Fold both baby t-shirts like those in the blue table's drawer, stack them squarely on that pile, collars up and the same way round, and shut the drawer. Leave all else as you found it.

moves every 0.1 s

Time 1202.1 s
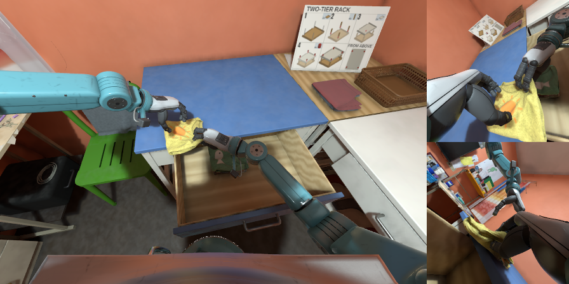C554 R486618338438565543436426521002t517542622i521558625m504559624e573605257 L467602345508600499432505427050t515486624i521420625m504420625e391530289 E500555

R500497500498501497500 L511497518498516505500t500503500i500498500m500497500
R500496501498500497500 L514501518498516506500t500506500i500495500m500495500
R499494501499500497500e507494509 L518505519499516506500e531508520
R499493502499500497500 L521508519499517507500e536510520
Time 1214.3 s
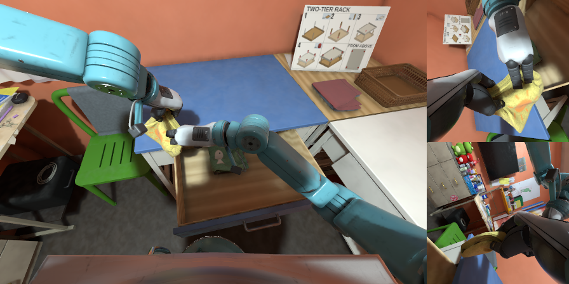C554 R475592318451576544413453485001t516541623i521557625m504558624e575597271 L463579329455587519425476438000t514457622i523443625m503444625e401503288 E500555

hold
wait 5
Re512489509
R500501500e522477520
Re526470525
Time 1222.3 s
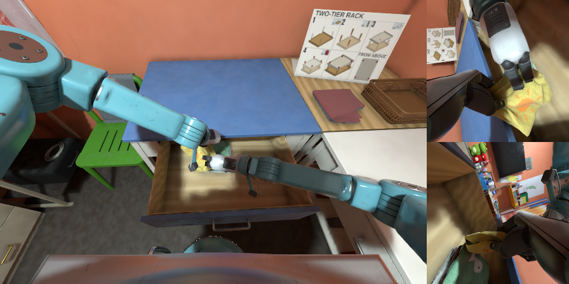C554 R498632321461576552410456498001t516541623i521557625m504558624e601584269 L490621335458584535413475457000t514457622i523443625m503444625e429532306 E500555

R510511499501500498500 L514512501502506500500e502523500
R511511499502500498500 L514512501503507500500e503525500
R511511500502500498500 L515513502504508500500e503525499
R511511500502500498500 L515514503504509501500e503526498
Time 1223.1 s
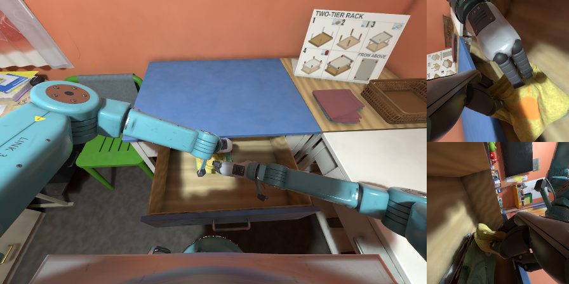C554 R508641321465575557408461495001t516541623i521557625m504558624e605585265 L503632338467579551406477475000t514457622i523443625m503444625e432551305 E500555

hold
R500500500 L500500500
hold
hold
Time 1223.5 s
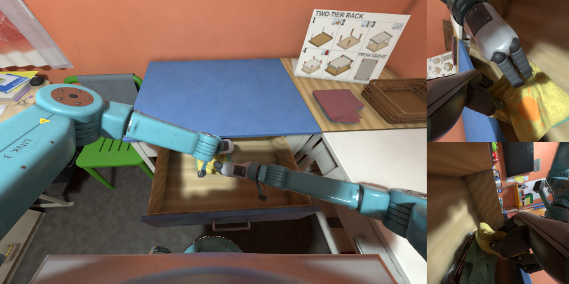C554 R508642321466575557408462495001t516541623i521557625m504558624e605585265 L503632338468579553405477477000t514457622i523443625m503444625e433552305 E500555

hold
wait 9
R501501502501500499500 L502503502501503500500
R502502503502500499500 L503507505502505500500e499510497
R503503504503501500500 L504509507503506500500e498514496
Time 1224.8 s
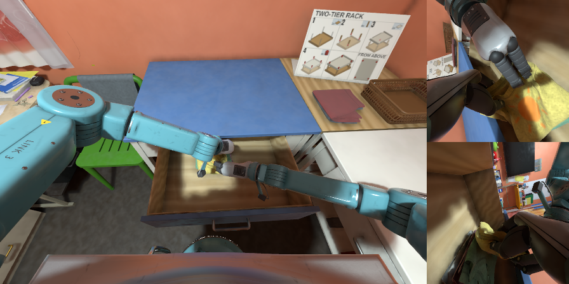C554 R509642322466574558408462494001t516541623i521557625m504558624e604585265 L504634339470578555405478480000t514457622i523443625m503444625e433553304 E500555

R503503504504501500500 L504509507503506500500e499513496
R502503504504500500500m500490495 L505509507504507500500
R502502505504500500500 L505509507504507500500
R502504505504500500500 L504509507503506500500
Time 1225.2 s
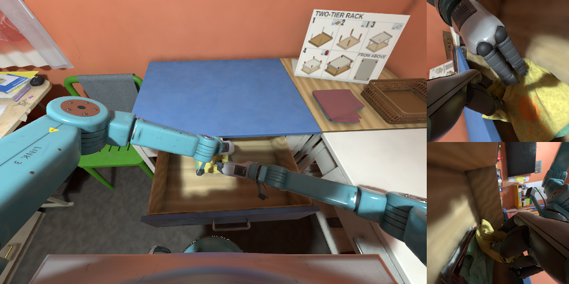C554 R510643324467571562408463493001t516541623i521557625m504558624e604587263 L506637342475575561403478487000t514457622i523443625m503444625e433558303 E500555

R503504505504500500500 L504509507503505500500
R503504506505500501500 L504509508504504499500
R503504506505500501500 L505509508504504499500
R502504506505500501500 L505509508503504499500
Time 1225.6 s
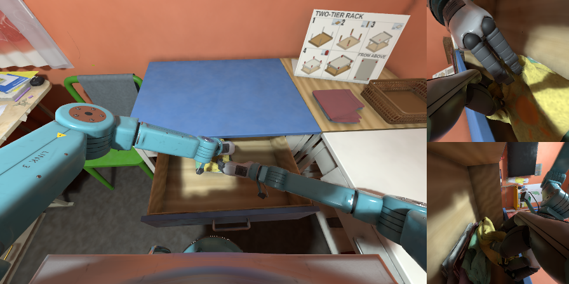C554 R511645326466566567408462491001t516541623i521557625m504558624e603588262 L508641346480572566402480492000t514457622i523443625m503444625e435561302 E500555

R502504506505500500500 L504509508503504500500
R502504506505501500500 L503508508502503500500
R501502505 L503506507
R501502505503501501500 L503505507501501500500
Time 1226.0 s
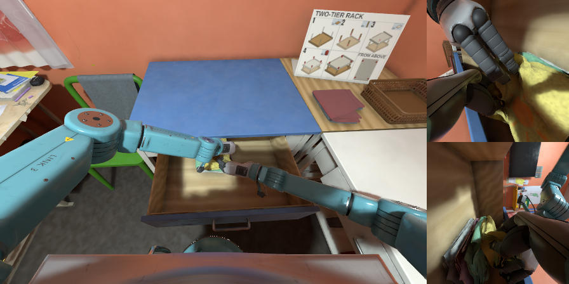C554 R512646329466562571408463489001t516541623i521557625m503558624e601590261 L510644349483570569402480496000t514457622i523443625m503444625e437564301 E500555

R501501506503501501500 L503505507501501500500
R501502506503500500500 L502505507501501500500
R501502505502500500500 L502505506
L502504504
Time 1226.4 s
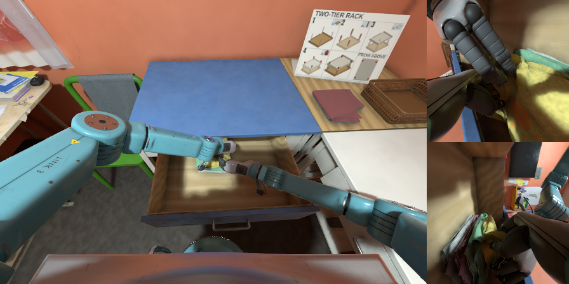C554 R512646331466559573408462488001t516541623i521557625m503558624e599591261 L511646351483569570402480497000t514457622i523443625m503444625e439565301 E500555

hold
R500500500501500500500 L500500501
L499500501501500500500
hold
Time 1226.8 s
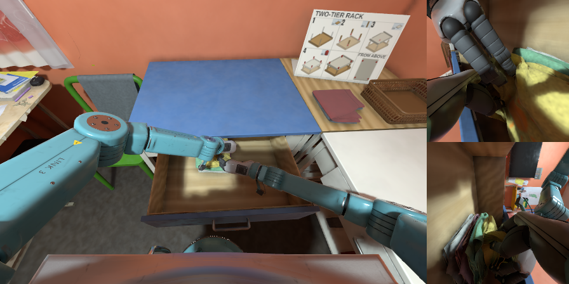C554 R512647332466558574408462488001t516541623i521557625m503558624e599592261 L511647352483569570402480497000t514457622i523443625m503444625e440566300 E500555

L500500500
hold
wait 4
R498500499499501500500 L498501499
R496501498 L496502498499500500500
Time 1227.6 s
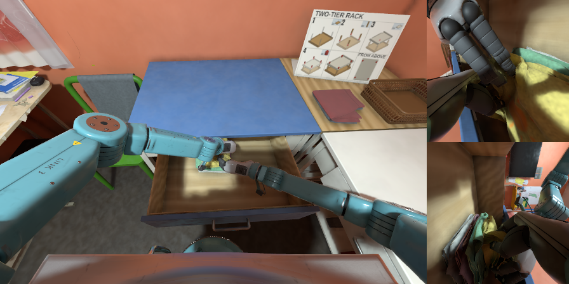C554 R512647331467559574408462489001t516541623i521557625m503558624e599592260 L511647352483569571402480497000t514457622i523443625m503444625e439566300 E500555

R495502497499501500500 L494503498499499501500
R495502498499501501500 L495502498499499501500
R495501498499501501500 L496502498499499501500
R496501498 L496502499
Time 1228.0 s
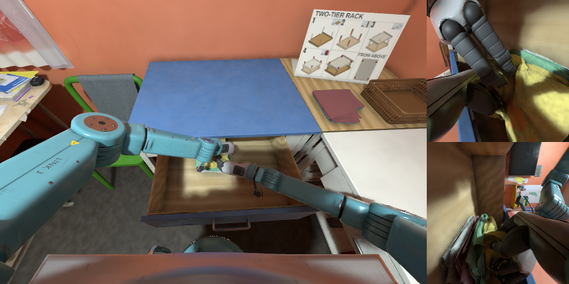C554 R510648331467559573408461490001t516541623i521557625m503558624e597594259 L509647351482570569402479496000t514457622i523443625m503444625e438566300 E500555

R496500499499501500500 L496502500499500501500
R496501499 L497501500499500501500
R496501499499501500500 L497501500499499501500
R496501499 L497501499
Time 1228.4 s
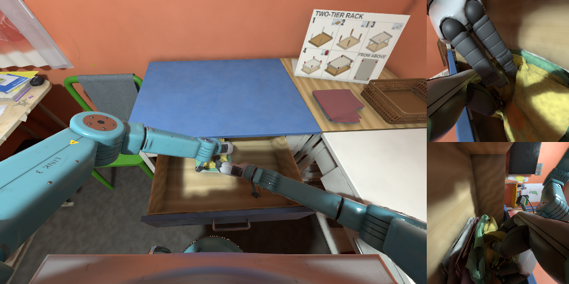C554 R508648330468560573408461492001t516541623i521557625m503558624e596595259 L507648351480571568403477495000t514457622i523443625m503444625e438565300 E500555

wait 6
R500500499
hold
hold
hold
Rt503526487i498480491m501491496
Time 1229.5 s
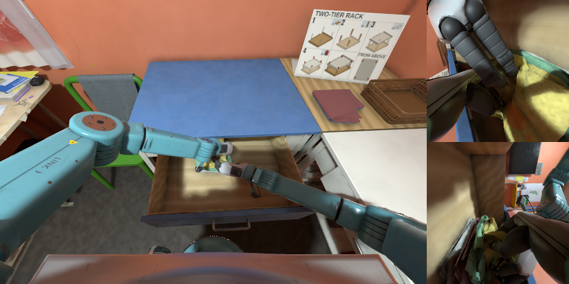C554 R508648330468560573408461492001t516541623i521557625m503558624e596595258 L507648351480571568403477495000t514457622i523443625m503444625e437565300 E500555

R501500499t501513494i499489495m501496498
Rt499495500i498503499m501504500
R501500499t499493502i496504501m500502501
R501499499t500487502i498510501m500508501
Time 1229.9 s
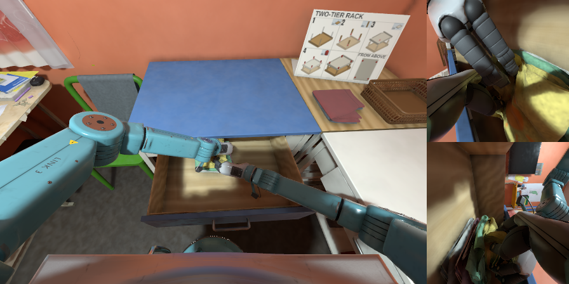C554 R508648330468560573408461492008t515537623i522559625m504560625e596595258 L507648351480571568403477495000t514457622i523443625m503444625e437565300 E500555

Ri499506501m500504501
R501499500t500490500i500508500m500507500
R502499499t500499500i500501500m500501500
R506499497497501500500t500497500i500504500m500504500
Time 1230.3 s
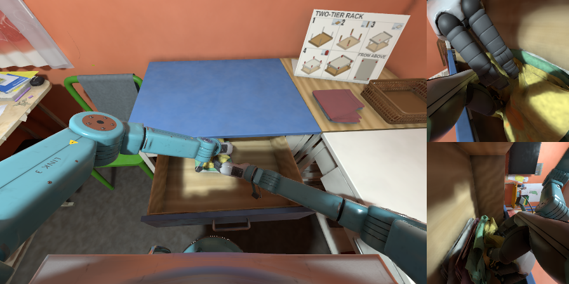C554 R509648329468560573408461492026t515526624i521566626m504566625e597595258 L507648351480571568403477495000t514457622i523443625m503444625e438565300 E500555

R509499495494502500500
R512498494493503499500t500498500
R512497494493503499500
R513498494493503499500
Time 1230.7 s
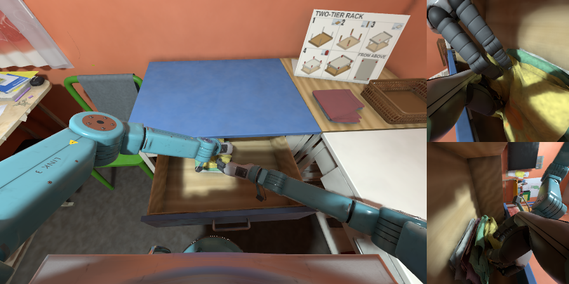C554 R513647327471567568408462499030t515524624i521569626m504569626e601592256 L507648351480571568403477495000t514457622i523443625m503444625e438565300 E500555

R512497494493502500500t500498500i500501500m500501500
R514494494492499500500
R517490495491496501500t500499500
R519489496491494501500
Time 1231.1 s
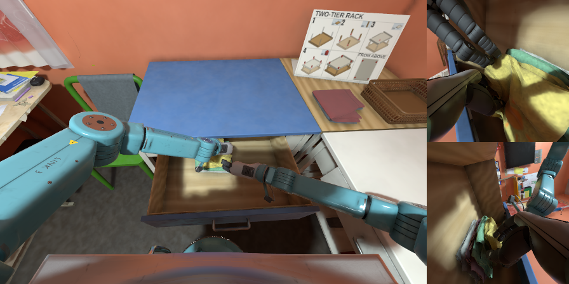C554 R519645324471574560408462502032t515523624i521570626m504570626e608585260 L507648351480571568403477495000t514457622i523443625m503444625e438565300 E500555

R520489496491494501500
R519489496491494501500
R519488495491496501500t500498500i500502500m500502500
R518484496491503501500
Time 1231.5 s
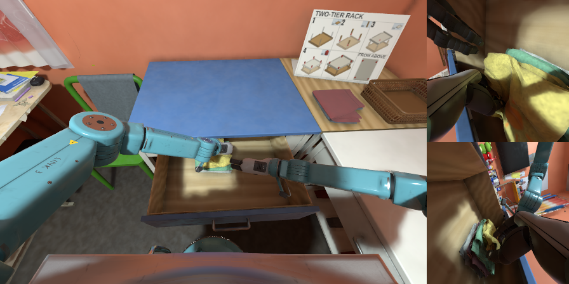C554 R527640322465580548408460501033t515523624i521571626m504571626e615570268 L507648351480571568403477495000t514457622i523443625m503444625e438565300 E500555

R516479496491511500500m500502500
R515476496491516500500
R515476496491517500500
R516476497491517500500
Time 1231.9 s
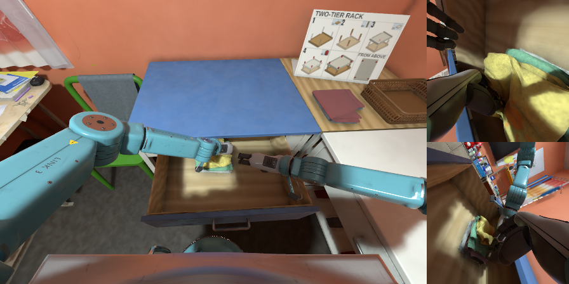C554 R534631320474586543411461524036t515521624i521572626m504573626e622567259 L507648351480571568403477495000t514457622i523443625m503444625e437565300 E500555

R516476497491516500500
R516476497492517500500
R515477498493516500500
R510486499495510500500
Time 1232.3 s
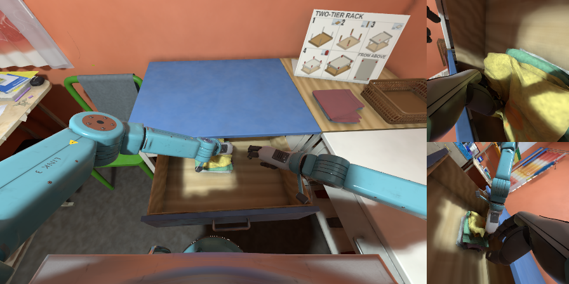C554 R541622318484591537419466548036t515521624i521572626m504573626e625567249 L507648351480571568403477495000t514457622i523443625m503444625e437565301 E500555

R504495500498504500500
hold
R500500500
hold
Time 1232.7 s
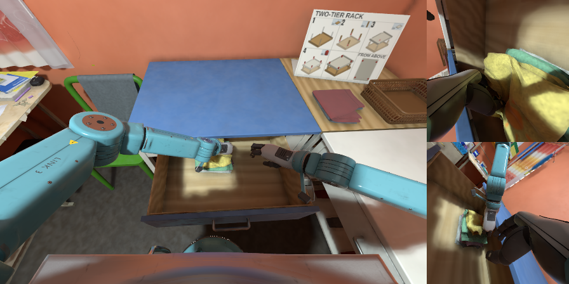C554 R542620318485592536421467552036t515521624i521572626m504573626e626567248 L507648351480571568403477495000t514457622i523443625m503444625e437565300 E500555

hold
Lt505472486
L501500500t504480491i497518493m502508496
L502500500t502498499i498504498m501499499
Lt501506502i499500500m501498500
L501499499t501514502i500493500m500492500
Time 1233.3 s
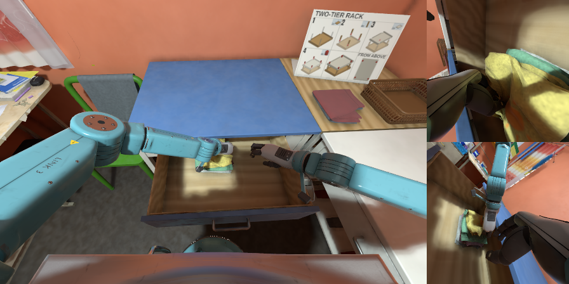C554 R542620318485592536421467552036t515521624i521572626m504573626e626567248 L508648351480571568403477495004t515460623i521442626m504441625e438565300 E500555

L502499499t501509501i500497499m500497500
Lt500511500i500492499m500493500
L503500500t500502500i500498500m500499500
L506499500t500505500i500494500m500494500
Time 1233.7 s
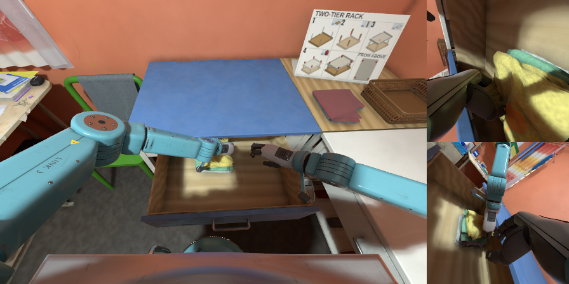C554 R542620318485592536421467552036t515521624i521572626m504573626e626567248 L508648350480570568403477495022t515472624i521435625m504435625e438565300 E500555

L510498500t500504500i500496500
L512498500500501499500i500496500
L512498500
L512499500499501499500
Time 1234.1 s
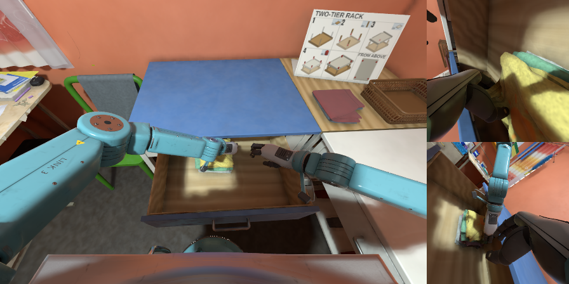C554 R542620318485592536421467552036t515521624i521572626m504573626e626567248 L513647350481571568402478496030t515476624i521431625m504431625e442565300 E500555

L512498500e511497501
L512498500500501499500e511497501
L512497499t500501500i500499500m500499500
L510493495499501499500
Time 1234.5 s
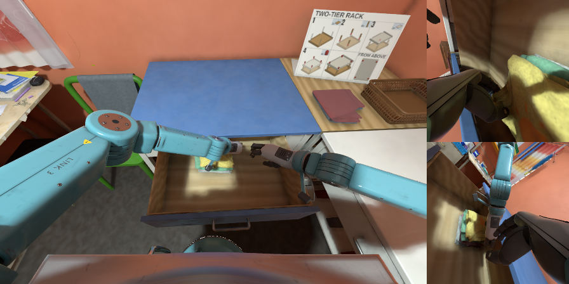C554 R542620318485592536421467552036t515521624i521572626m504573626e626567248 L518646350483571568402479497030t515476624i521430625m504430625e446564300 E500555

L509488490498502499500
L507485488497502498500
L506484488497501498500t500502500i500499500m500499500
L501481487495500497500
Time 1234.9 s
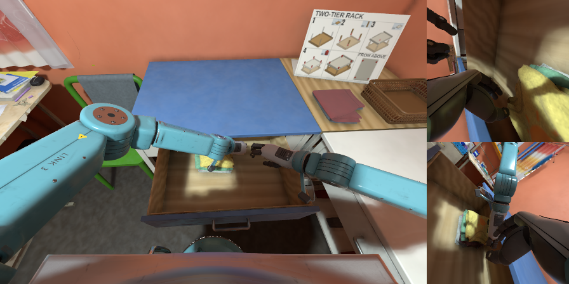C554 R542620318485592536421467552036t515521624i521572626m504573626e626567248 L521641346486574566402482500032t515477624i521430625m504430625e445561302 E500555

L494479486493500496500
L490478486491499496500
L489478486491499496500
L490478486491499496500
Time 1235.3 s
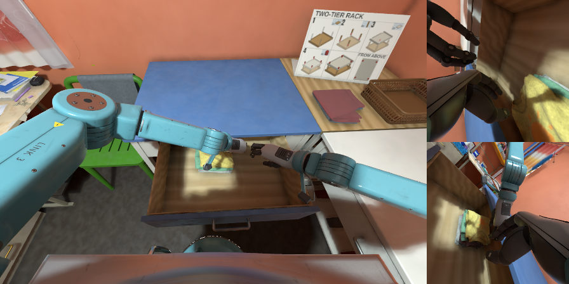C554 R542620318485592536421467552036t515521624i521572626m504573626e626567248 L518632339490582557401487501034t515478624i521429625m504429625e437553305 E500555

L488479486491499495500t500502500i500497500m500497500
L478480489492497494500e469484500
L468483491493494492500i500498500e458489495
L462484492494493491500
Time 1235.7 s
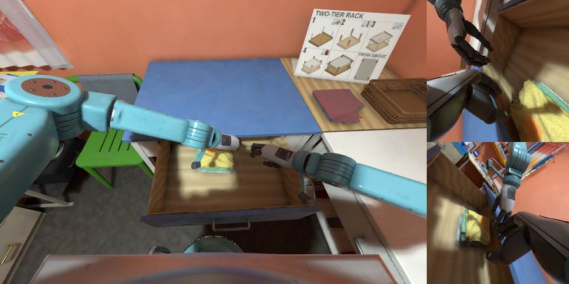C554 R542620318485592536421467552036t515521624i521572626m504573626e626566248 L510624334495588547400496497038t515480624i521426625m504426625e424547304 E500555

L461484492494493491500
L461484492494493492500
L461485492494493492500
L461485492493494491500
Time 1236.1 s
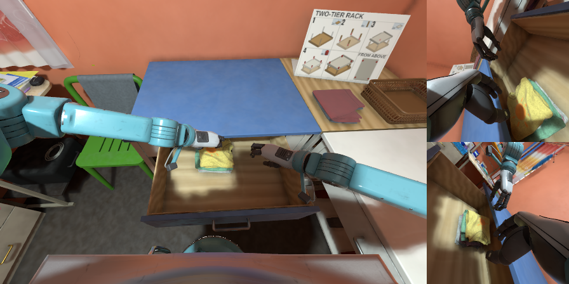C554 R542620318485592536421467552036t515521624i521572626m504573626e626567248 L496618331501591541401506489039t515480624i521426625m504426625e404545297 E500555

L461484492493494491500
L461484492494493491500
L464486492494493492500
L477492495496496495500
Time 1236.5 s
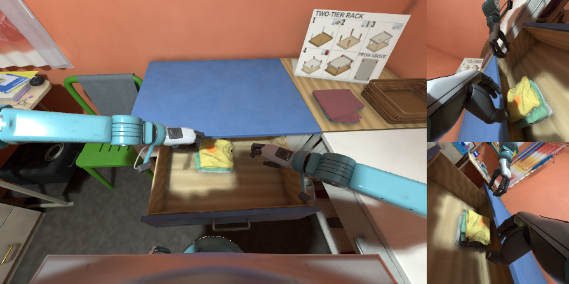C554 R542620318485592536421467552036t515521624i521572626m504573626e626567248 L478611327511594532405519477039t515480624i521426625m504426625e387541286 E500555

L492497498
hold
hold
hold
hold
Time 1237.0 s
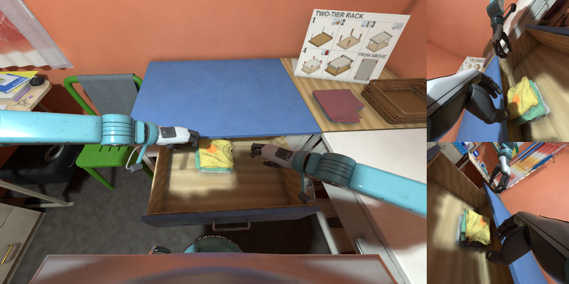C554 R542620318485592536421467552036t515521624i521572626m504573626e626567248 L476610326512594531405520476039t515480624i521426625m504426625e385540284 E500555

B500501499
B501509495
L499500500 B502523486
R498500500 B504538477
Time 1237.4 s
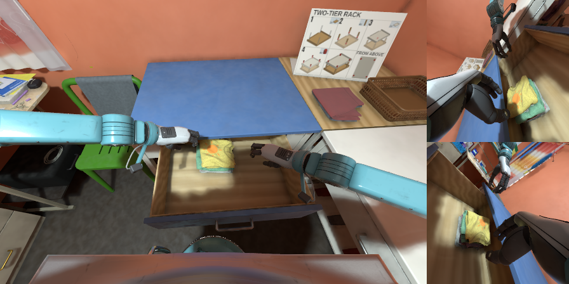C554 R542620318485592536421466552036t515521624i521572626m504573626e627567249 L476610326512594531405520475039t515480624i521426625m504426625e386540283 E500555

B505549471
B505554469
B505551470
B505543474
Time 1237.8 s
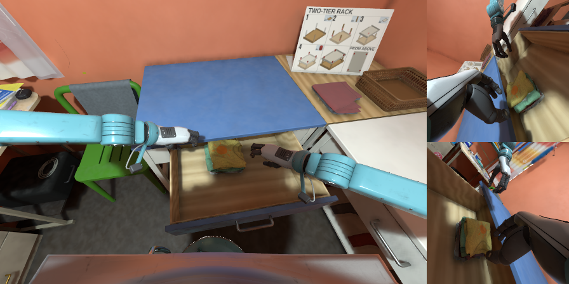C554 R542620318485592536421467552036t515521624i521572626m504573626e628567249 L476610326512594531405520476039t515480624i521426625m504426625e387540283 E500555

B503530481
B501514491
L502499500500500500500
hold
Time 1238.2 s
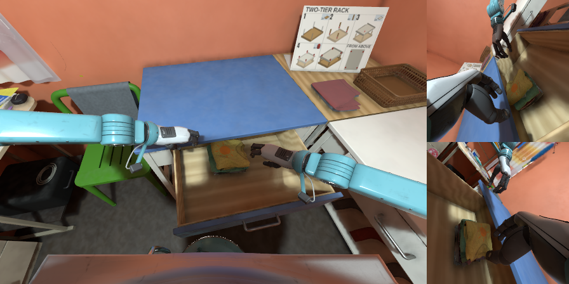C554 R542620318485592536421467552036t515521624i521572626m504573626e625567248 L476610326512594531405520476039t515480624i521426625m504426625e385540284 E500555

hold
L499501500
hold
hold
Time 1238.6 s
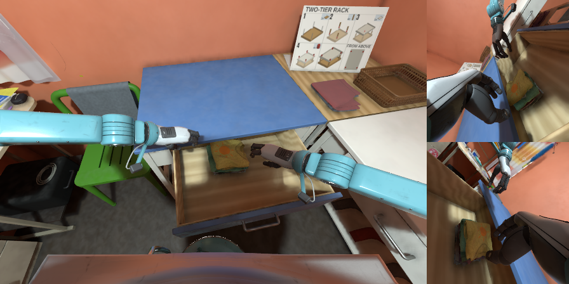C554 R542620318485592536421467552036t515521624i521572626m504573626e626567248 L476610326512594531405520476039t515480624i521426625m504426625e385540284 E500555

R498495495503504505500i500501500 L498498500500498500500t501502500i500498500m500499500
R495490491506507510500t501497500i500504500m500503500 L496496500499496500500t501508500i500493500m500493500
R494488487507509512500 L495495499499496499500t500510500i500490500m500490500
R494488488507509512500t500497500 L495494500499496499500t500508500
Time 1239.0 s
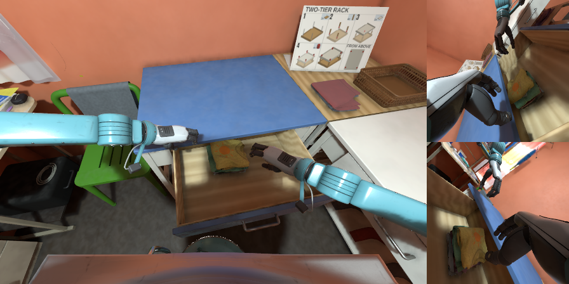C554 R540616315477586545432453556041t515519624i521576626m504575626e625571240 L474609326512595530407521471054t515488624i521418625m504418625e384540282 E500555

R494488489507510512500 L495495500499495500500
R494488489507510512500 L496495500499495500500
R495488488507510512500 L496495500499495499500
R495489489508510511500 L495495500499496499500
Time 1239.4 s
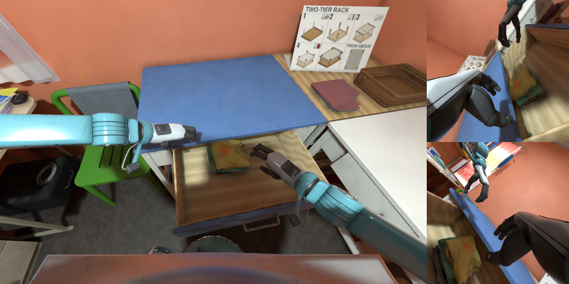C554 R537610310470577557449437559043t515518624i521576626m504576626e618582222 L473607326510595529409521464059t515490624i521416625m504416625e382541280 E500555

R495489489508510511500 L495495500498496500500
R494489489507509512500 L495495500498495500500
R494488488507509512500 L496494500499495500500
R495490486508509511500 L495495500499495499500t500502500i500498500m500498500
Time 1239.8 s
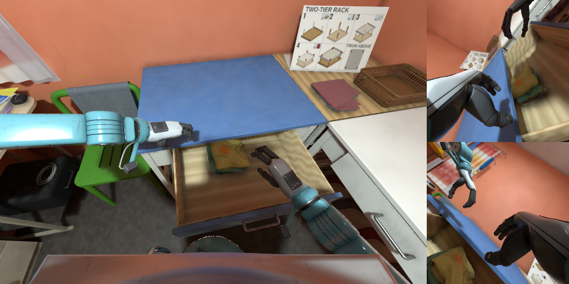C554 R535606307467566567466425557043t515518624i521576626m504576626e602591203 L471605326508596528411520458059t515490624i521416625m504416625e381540279 E500555

R501499471508509508500 L493494500499495499500t500508500i500493500m500493500
R507510455509508506500 L491494500498495499500t500512500i500488500m500488500
R511515446509508504500 L491494501498494499500
R511516444509507503500 L491494502498494499500
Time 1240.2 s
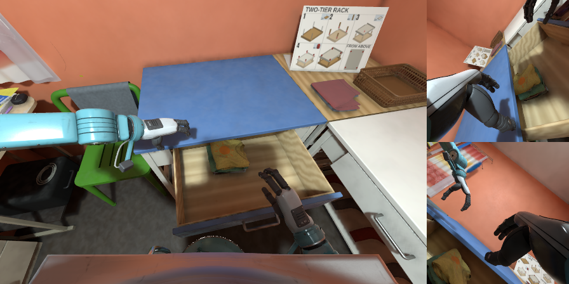C554 R538608288471553580481415550043t515518624i521576626m504576626e575584175 L467602327508596526416520450082t515501624i521404625m504404625e379540276 E500555

R511516445509507503500e456462464 L490495502498494499500
R512515445510507503500e477468477 L491494501498494498500
R512515445510507503500e495475485 L491493501498494498500
R511517449509507503500e509484492 L491493502498494499500t500502500i500498500m501498500
